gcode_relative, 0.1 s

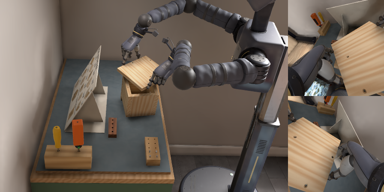R 636 -24 247, -5 -7 -100, 64 76 -9, 68, tips 12 -9 122, 15 105 124, 6 44 74, -10 40 66, -21 39 60. L 482 99 218, 15 -23 -96, -62 -78 9, 69, tips 12 9 122, 15 -107 123, 6 -43 75, -10 -40 66, -21 -39 60. Base. Camera 394 1552 1093, 8 -83 -55, -99 -15 8

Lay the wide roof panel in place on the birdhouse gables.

T1 G91 G1 X-2.8 Y16.0 Z-5.9 A-0.6 B0.0 C1.4 S65.3
T1 M100 (thumb) -2.0 0.5 0.2
T2 G91 G1 X-5.4 Y12.0 Z-7.6 A-0.5 B-0.1 C1.4 S69.3
